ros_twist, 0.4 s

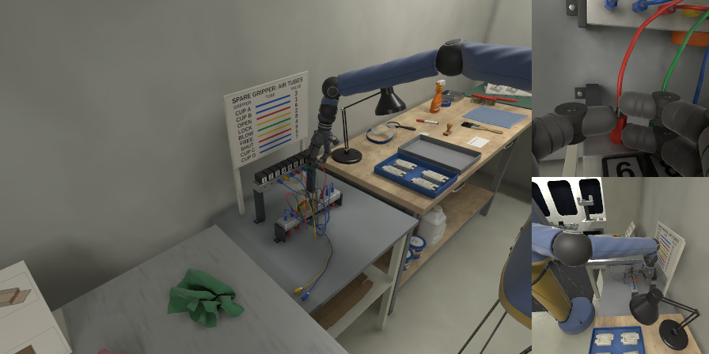R 943 -306 190, 6 18 -98, 9 98 19, 2, tips 0 -14 159, 15 8 161, -15 12 161. Base. Camera 175 684 941, 63 -55 -54, -69 -72 -7

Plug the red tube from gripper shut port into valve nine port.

twist: {linear: {x: -0.012, y: 0.001, z: 0.063}, angular: {x: -0.01, y: 0.01, z: 0.02}}
gripper: {position: 0.016}
thumb: {thumb_x: 0.000, thumb_y: -0.019, thumb_z: 0.007}
index: {index_x: 0.000, index_y: 0.024, index_z: 0.004}
middle: {middle_x: 0.000, middle_y: 0.016, middle_z: 0.005}
cmd_vel: {linear: {x: 0.000, y: 0.000}, angular: {z: 0.000}}
